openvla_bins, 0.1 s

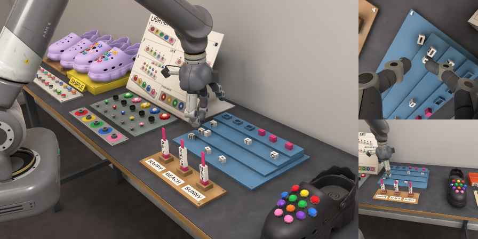R 57 -4 1297, 8 88 47, 38 -46 80, 22, tips 0 -24 176, 30 119 162, 0 22 178, -30 125 156. Base. Camera 666, -7 -89 -45

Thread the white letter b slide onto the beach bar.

129 129 136 128 128 128 37 128 128 128 128 128 128 128 128 128 128 128 128 128 128 128
